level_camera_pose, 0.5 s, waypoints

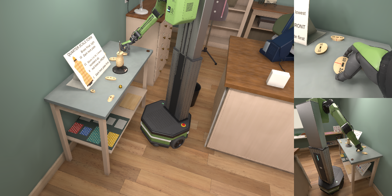R -161 1016 1889, -12 87 -47, -97 -1 24, 46, tips 15 5 124, 15 89 125, 6 43 72, -10 40 64. Base. Camera 1811, 4 64 77, 100 -6 0
R460754722488587453403499524046t500500500i500500500m500500500r500500500 B500500500

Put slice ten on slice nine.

R458738717498585448400502507031t500514500i500487500m500500495r500500495
